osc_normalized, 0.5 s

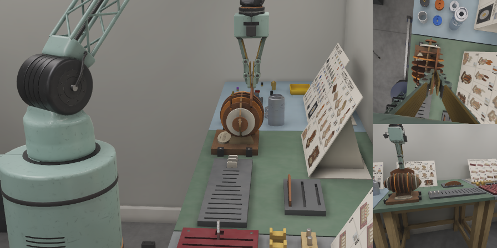R 720 -468 225, -1 0 -100, -2 -100 0, 4. Base. Camera -1321 -517 700, 95 13 -29, 13 -99 -3

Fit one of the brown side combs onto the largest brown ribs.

[0.001, 0.000, -0.141, 0.000, 0.000, 0.000, 1.00, 0.000, 0.000, 0.000]
